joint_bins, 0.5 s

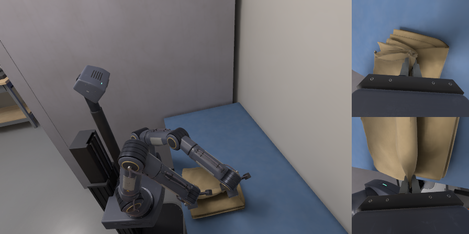R joints -28 23 -38 126 30 46 -42, 333 -141 92, -9 48 -88, 17 -86 -48, 7. L joints -42 80 -6 38 -30 92 57, 539 -100 92, 5 44 -90, 20 -88 -42, 7. Torso joints 484. Base. Camera 407 -741 1049, -10 81 -58, 99 1 -14

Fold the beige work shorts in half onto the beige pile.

154 138 124 120 134 137 92 13 126 162 129 71 130 151 124 11 129 128 128 128
